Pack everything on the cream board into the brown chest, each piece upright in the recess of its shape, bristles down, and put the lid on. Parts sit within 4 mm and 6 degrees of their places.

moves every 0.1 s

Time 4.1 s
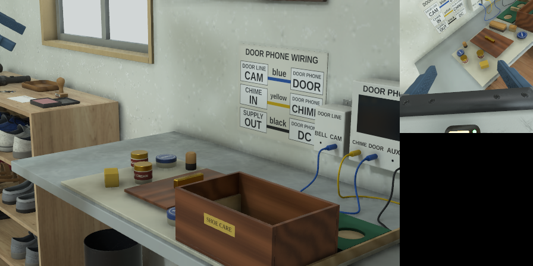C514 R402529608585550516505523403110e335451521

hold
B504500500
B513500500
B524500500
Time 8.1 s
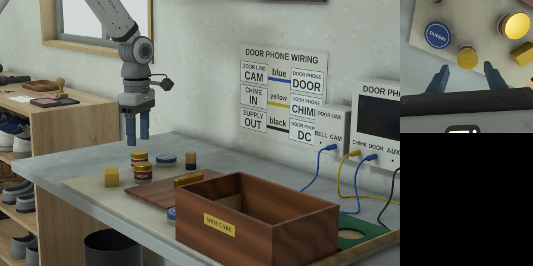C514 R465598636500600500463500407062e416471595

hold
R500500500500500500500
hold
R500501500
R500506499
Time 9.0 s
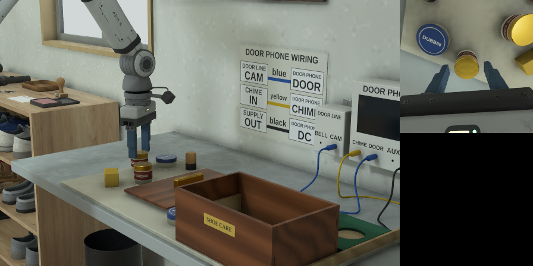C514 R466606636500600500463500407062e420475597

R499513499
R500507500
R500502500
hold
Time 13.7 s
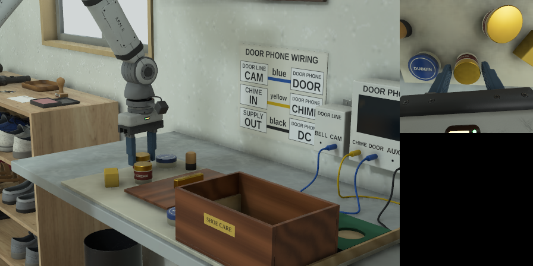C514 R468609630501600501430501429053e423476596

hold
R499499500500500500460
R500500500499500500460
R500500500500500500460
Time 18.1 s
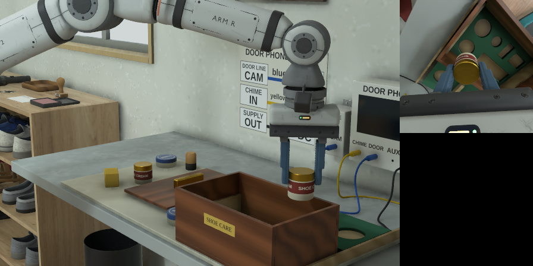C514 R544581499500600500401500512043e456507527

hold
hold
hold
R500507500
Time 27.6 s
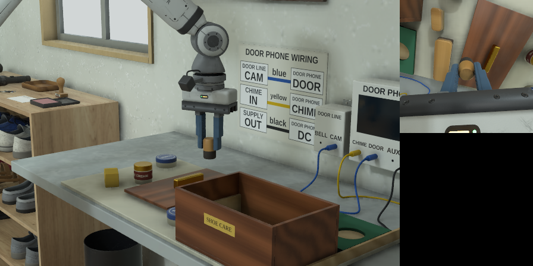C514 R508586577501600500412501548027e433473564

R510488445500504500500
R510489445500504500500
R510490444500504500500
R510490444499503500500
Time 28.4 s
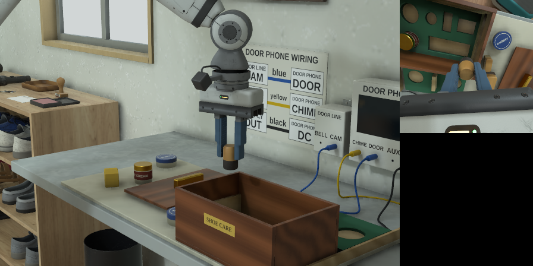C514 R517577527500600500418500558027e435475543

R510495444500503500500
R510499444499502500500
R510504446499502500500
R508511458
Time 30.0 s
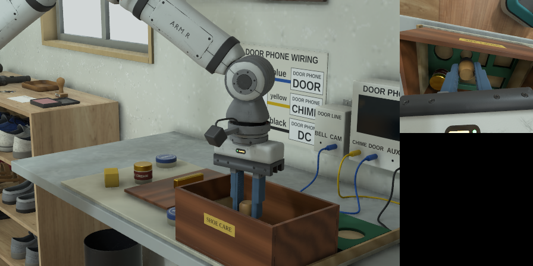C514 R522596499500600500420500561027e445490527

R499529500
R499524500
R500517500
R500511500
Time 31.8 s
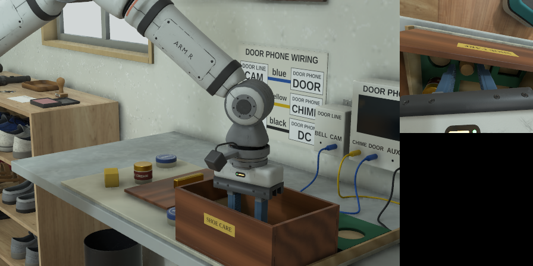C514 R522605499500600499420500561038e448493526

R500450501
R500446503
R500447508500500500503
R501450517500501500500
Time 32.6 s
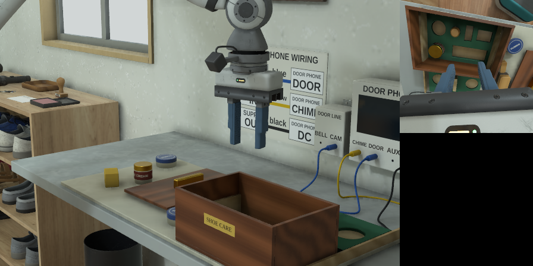C514 R523567516501600499421501562041e437477537

R491493553501502500500
R485495551
R482498550500501500500
R481512544500502500500
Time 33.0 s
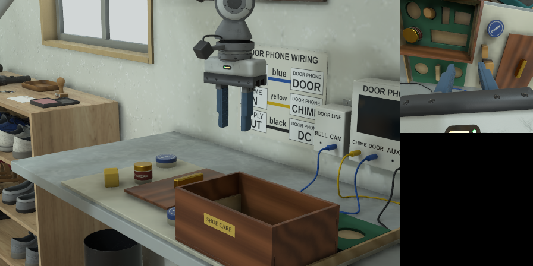C514 R518565538501600499423501564041e431471547

R483528537
R488542526501501501500
R492549517501501501500
R495553509500501500500
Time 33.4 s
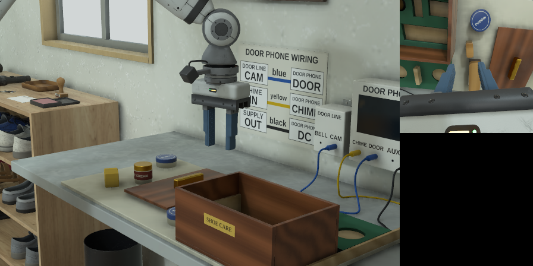C514 R512581550500600500424500565041e433472552

R497551505500501500500
R499542503
R499531501
R499517500
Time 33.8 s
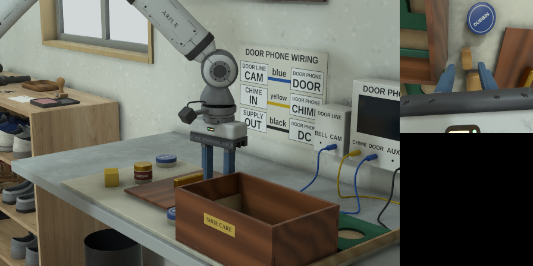C514 R512599552500600500425500566041e441479553

hold
hold
hold
hold
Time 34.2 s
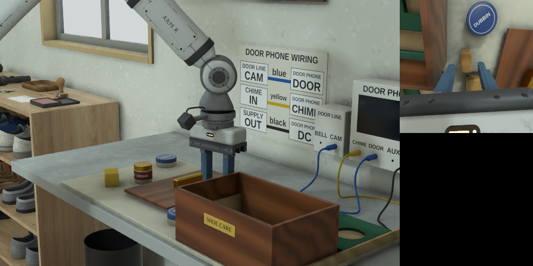C514 R512601552500600500425500566041e442480553

R500505500500501499500
R501512500
R501517500
R500517500500500500490
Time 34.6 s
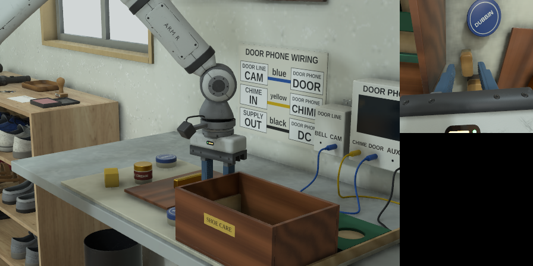C514 R512606552501600500425501566041e444482553

R499514500
R500511500
R500506500
hold
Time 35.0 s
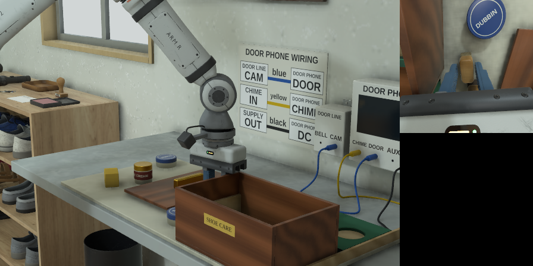C514 R512610552501600500425501566031e446485553

hold
R500500500500500500469
R500500500
hold
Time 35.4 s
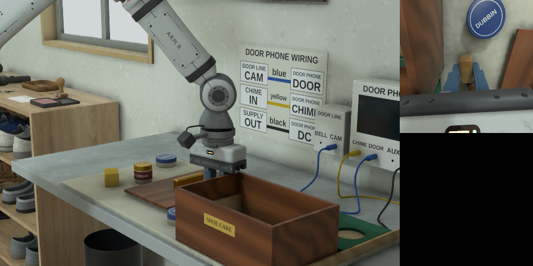C514 R512610552501600500425501566021e446485553

hold
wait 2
R500488500
R500474499500501500500
R500460498500502500500
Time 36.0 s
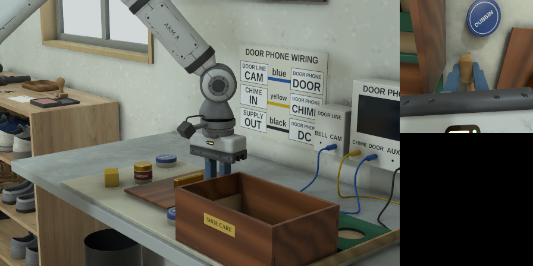C514 R512603551501600500426501567021e443482553

R500453496500502500500
R501449493500503500500
R501449489500504501500
R501452482500505501500
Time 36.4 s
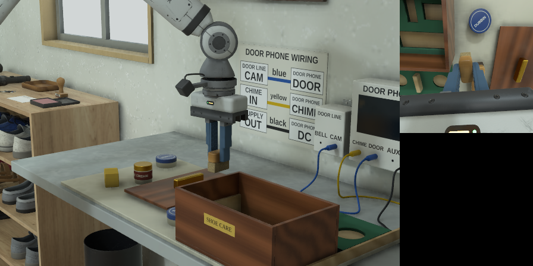C514 R512581548501600500429501571021e434473551

R502458474500505500500
R503470463500504500500
R504483455500504500500
R505499451500505501500
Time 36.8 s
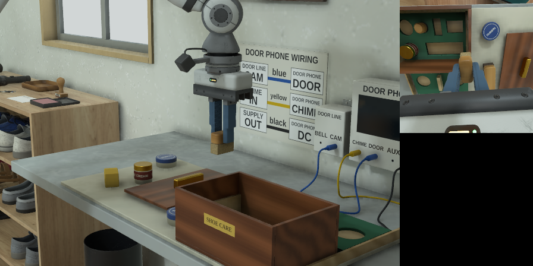C514 R513570532501600500434501575021e430470545

R505509450499505500500
R505516451499504500500
R504518454499503500500
R503520465500502500500
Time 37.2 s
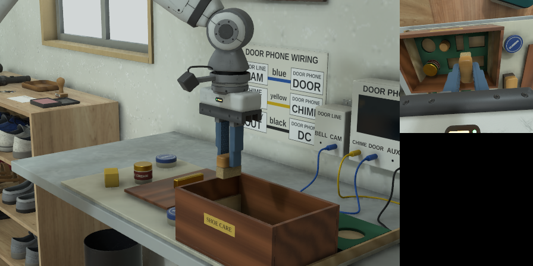C514 R515577512500600499438500579021e434475536

R502519478
R501511490
hold
hold
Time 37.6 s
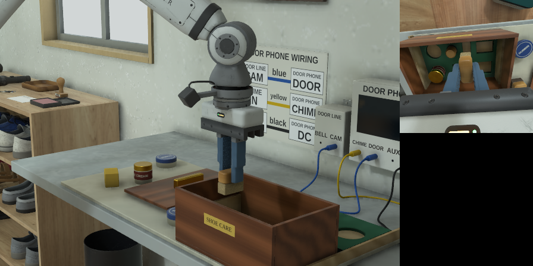C514 R515581508501600500439501579021e437478532

hold
hold
hold
R499508500
R499517500
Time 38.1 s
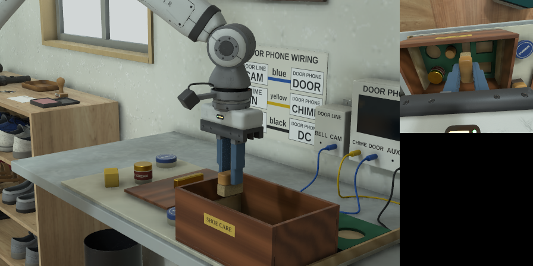C514 R515584508500600500439501579021e437478532

R500526500
R500531500499499500500
R500533500
R500533500
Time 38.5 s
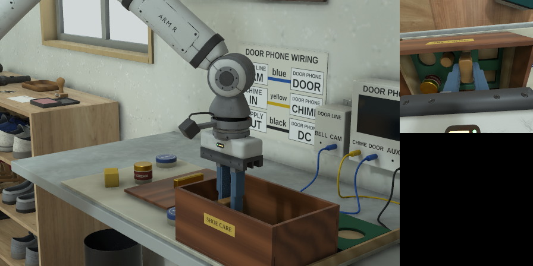C514 R515596508500600499438501578021e441483531

R500529500
R499524500
R500516500
R500511500
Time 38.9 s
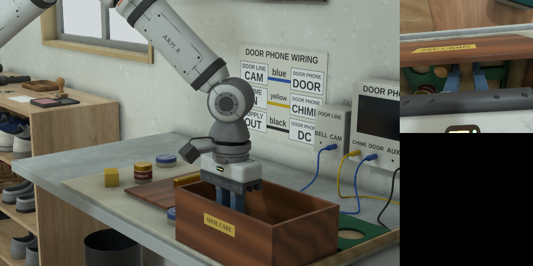C514 R515606508500600499438501578021e445488530

R500508500
R499507500
R500504500
hold
R500501500
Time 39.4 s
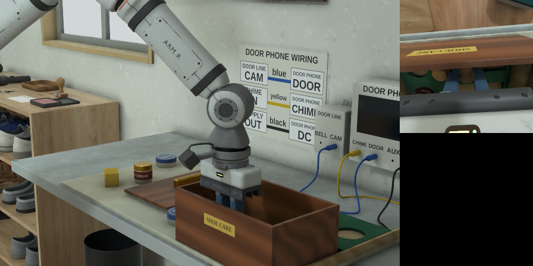C514 R515608508501600499438501578021e446490530

hold
R500501500500500500510
R500501500500500500508
hold
R500500500
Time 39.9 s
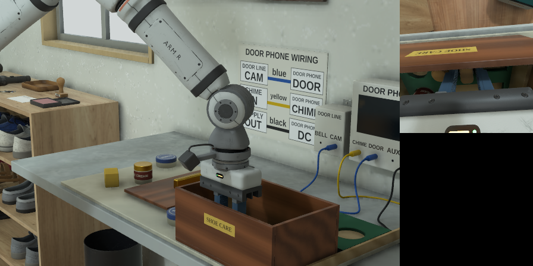C514 R515608508501600499438501578031e446490530

hold
hold
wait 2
R500486500
R500472500
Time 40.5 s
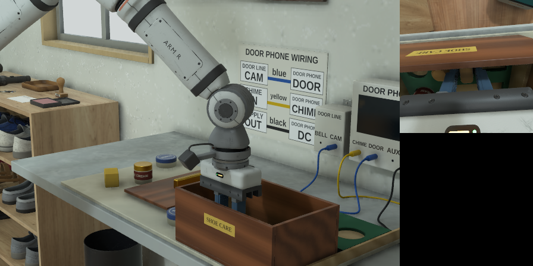C514 R515607508501600499438501578029e446489530

R500458503
R501453509
R504458522500499500500
R506468535500499500531
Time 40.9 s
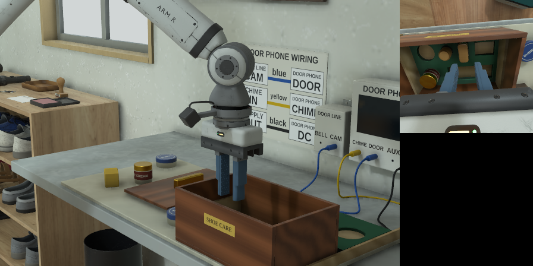C514 R516589512501600499438502578029e439480534

R508481546500498500500
R508491550501498501500
R508499552501497501500
R508503552500497500500
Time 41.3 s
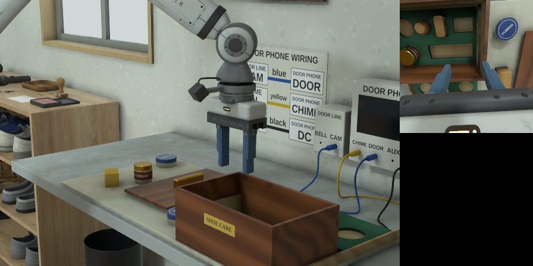C514 R519584532500600499435501576059e439478544

R508507552500497500500
R508509552
R508512551501498500500
R508514550500497500500
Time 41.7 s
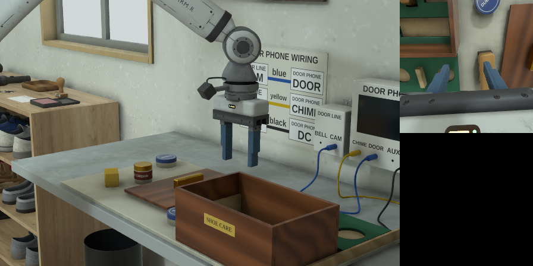C514 R523587554500600499433501574060e443481554

R508520547
R507525542500498500500
R505526529
R503522516
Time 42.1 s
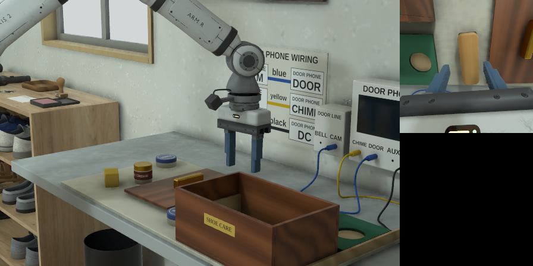C514 R526597572500600498430501572060e448488563

R500514505501500499500
hold
hold
R500499500
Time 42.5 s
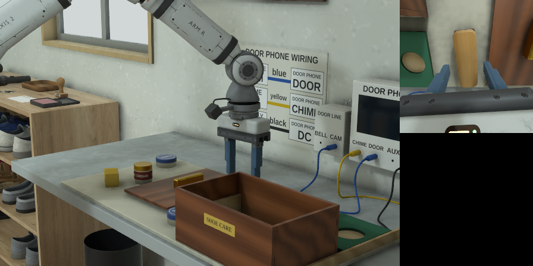C514 R526600573501600499430501572060e449490564

R500501500
R500506501
R500511501
R500514501
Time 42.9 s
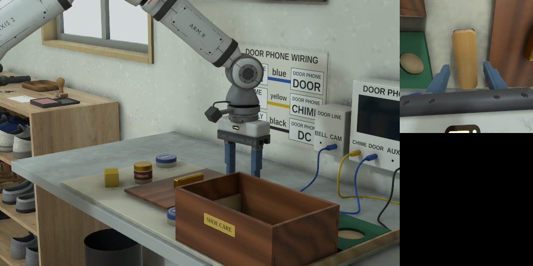C514 R526603573501600499430501572060e450491564

R500515500500500500491
R500514500
R500511500
R500506500
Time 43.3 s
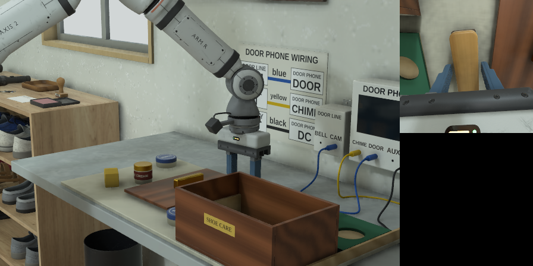C514 R527609573501600499430501572051e452494564

hold
hold
R500500500500500500460
R500500500500500500460
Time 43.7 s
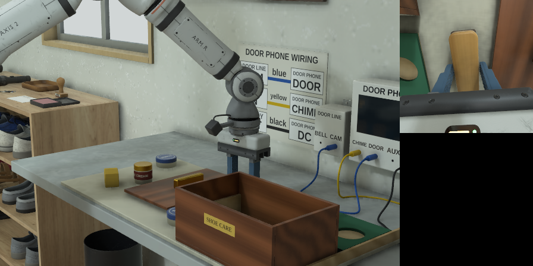C514 R527609573501600499430501572042e452495564

R500499500500500500460
R500500500500500500490
R500500500500500500490
R499499500501500500490
hold
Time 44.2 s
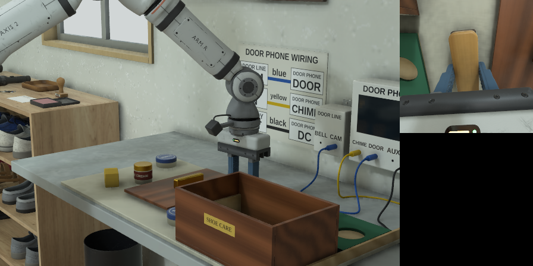C514 R527609573501600500430501572041e452494564

hold
hold
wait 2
R500486499500499500500
R500472498500497500500
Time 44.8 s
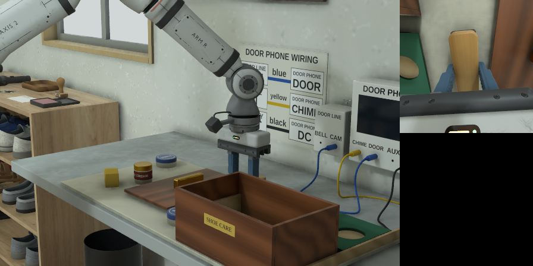C514 R527606573501600500430500571041e452493564

R500461496500491500500
R500459494500485500500
R501464492500482500500
R500471491500481500500
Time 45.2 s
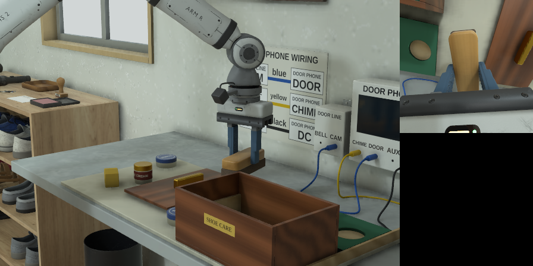C514 R527590570501600500416501554041e446486562

R500475489500481500500
R500476486500481500500
R500478483499480500500
R500481481499480500500
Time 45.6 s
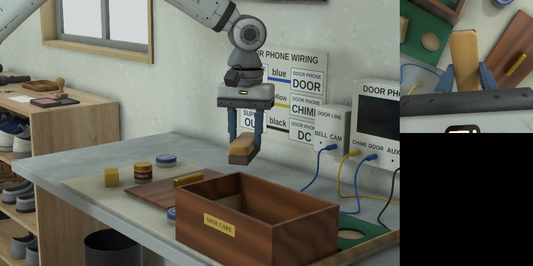C514 R527581564501600500404501528041e443482559

R500484479500481500500
R500487477500481500500
R500490475500481500500
R500493474500481500500
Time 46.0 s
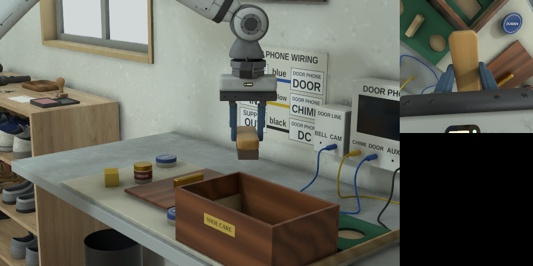C514 R526576554501600500400501500041e441479555

R500497473500481500500
R500499472500481500500
R500500473500480500500
R500500473499480500500
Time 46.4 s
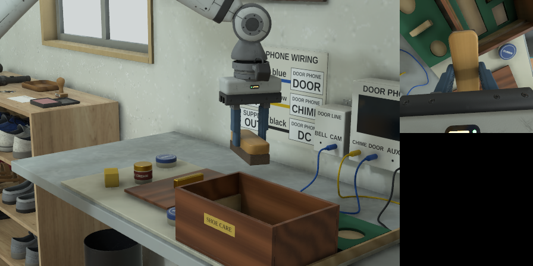C514 R526575543500600500404500472041e441479549

R500501473499481500500
R500502472500481500500
R500504468500481500500
R500506464500482499500
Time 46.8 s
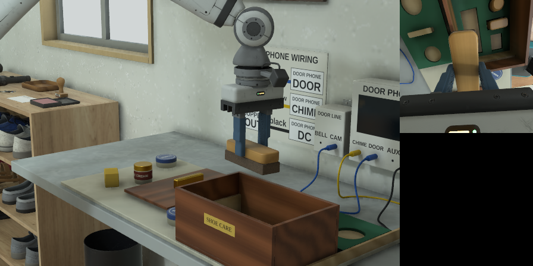C514 R526577530500600499415500447041e442481544

R500510467500487499500
R500513475500493500500
R500510487
R500503495
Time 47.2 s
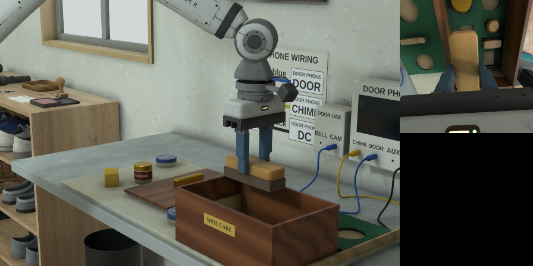C514 R526581521500600500421500439041e443483539

hold
hold
R500508500
R500517501
